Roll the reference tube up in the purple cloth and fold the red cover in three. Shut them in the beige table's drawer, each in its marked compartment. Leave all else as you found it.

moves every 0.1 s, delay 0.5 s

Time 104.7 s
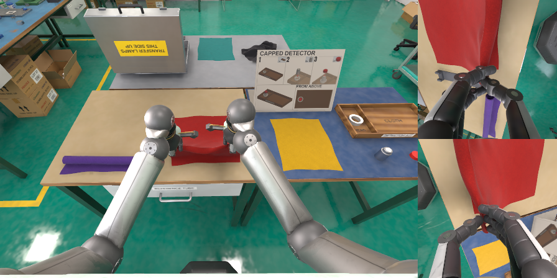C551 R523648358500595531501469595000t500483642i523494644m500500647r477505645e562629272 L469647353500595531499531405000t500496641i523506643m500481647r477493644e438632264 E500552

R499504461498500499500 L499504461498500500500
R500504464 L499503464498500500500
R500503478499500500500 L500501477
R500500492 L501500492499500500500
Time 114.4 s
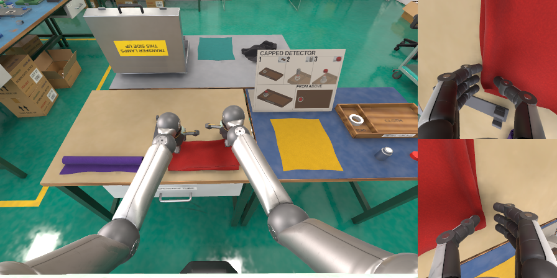C552 R522672386499593537499463593027t500476645i523521647m500521647r477522647e550624279 L468672380500593537500537407027t500522645i523481646m500477646r477478647e447629270 E500552

R500491520504500500500 L500492520504500500500
R499485517504499500500 L500486518505500500500
R499478512505499500500 L499480513504500500500
R496476502504500500500 L493476505
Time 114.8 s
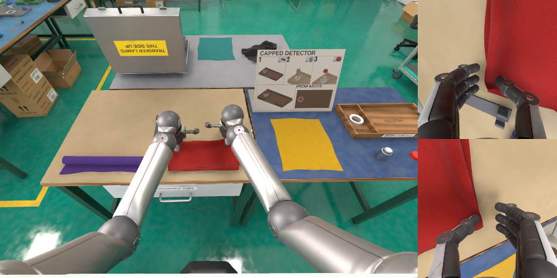C552 R521672388500592539499461592030t500476645i523523647m500523647r477523647e551623280 L468671383499592539501539408030t500524645i523477647m500477646r477477647e447628272 E500552

R493477493 L484478497500500500500
R485485483502500500500 L471486489496500500500
R479493474 L460494482492501500500
R476498469 L454498479490501500500
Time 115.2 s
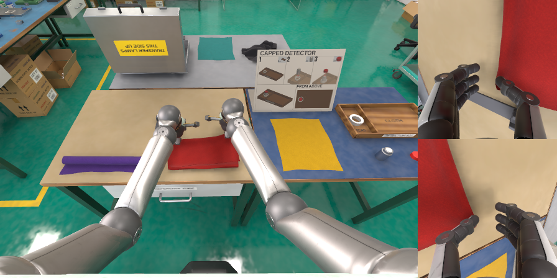C552 R521667396499590544498456590030t500475645i523523647m500523647r477523647e549620284 L468667391499590544501544410030t500524645i523477647m500477646r477477647e448625276 E500552

R475498468501500500500 L452499478490500500500
R475499468 L452499478490500500500
R476499468 L453499478490500500500
R475498467 L452499477490500501500
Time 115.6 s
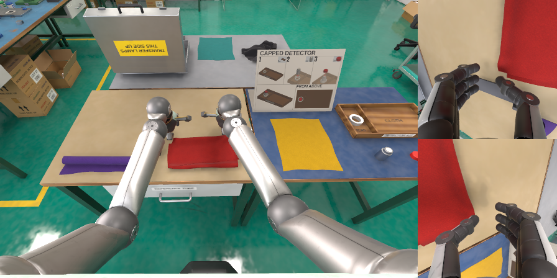C552 R516659392499588548498452588030t500475645i523523647m500523647r477523647e550621283 L458659389499591541501541409030t500524645i523477647m500477646r477477647e446625277 E500552

R475499468500500500500 L452500478490500501500
R474499467501500500500 L450500477489500500500
R475498468 L452499478489500500500
R475498467 L451498478489500501500
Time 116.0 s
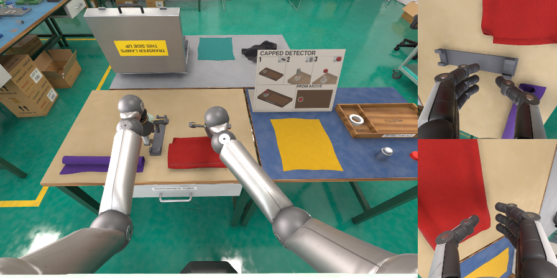C552 R505659378499587549499451587030t500475645i523523647m500523647r477523647e554625277 L437659379500596527500527404030t500524645i523477647m500477646r477477647e443626275 E500552

R475498468 L453499478490501501500
R475499467500499500500 L453500478490500500500
R476498469 L456499479491500500500
R486499481 L473498487494500500500
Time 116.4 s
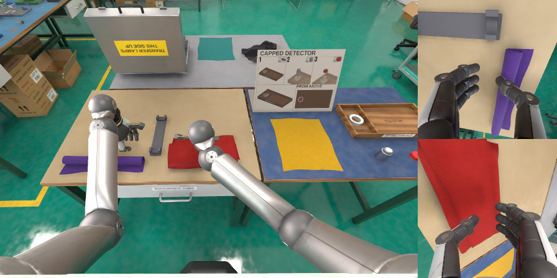C552 R494659364500587550498450587030t500475645i523523647m500523647r477523647e557626276 L416660369500599512500512401030t500524645i523477647m500477646r477477647e437626276 E500552

R496499494 L492499495
hold
R502499499
hold
